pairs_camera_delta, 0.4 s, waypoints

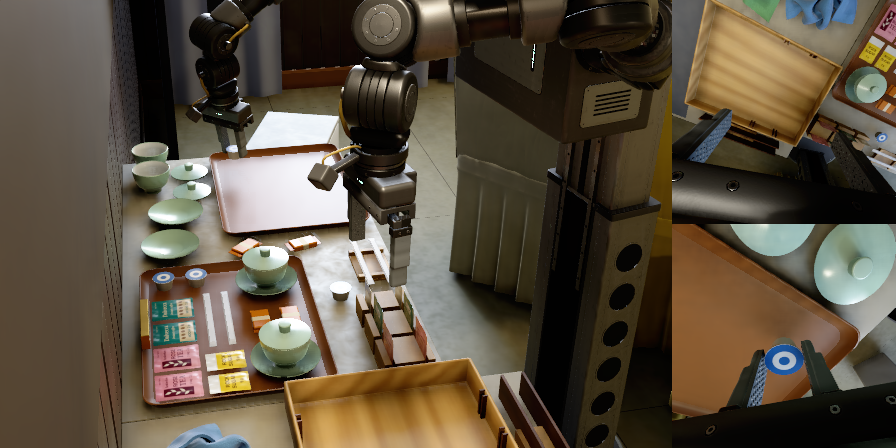R -233 -171 2112, 11 79 60, -83 -27 50, 38. L 52 37 1170, 0 87 49, -39 -45 80, 110. Base. Camera 949, 0 -87 -49

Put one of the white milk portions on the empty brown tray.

R: position x=-21 y=+7 z=+57 rotation rx=+0.2 ry=-0.2 rz=+0.1 grip=-3 | L: position x=+0 y=+0 z=+0
